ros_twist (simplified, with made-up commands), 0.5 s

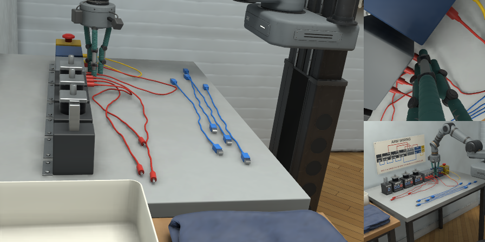R 644 57 55, 0 0 -100, -21 -98 0, 18. Base. Camera 756 1503 495, -24 -90 -37, -97 22 10

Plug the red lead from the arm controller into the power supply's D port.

twist: {linear: {x: 0.024, y: 0.000, z: -0.001}, angular: {x: 0.00, y: 0.00, z: 0.00}}
gripper: {position: 0.013}
cmd_vel: {linear: {x: 0.000, y: 0.000}, angular: {z: 0.000}}
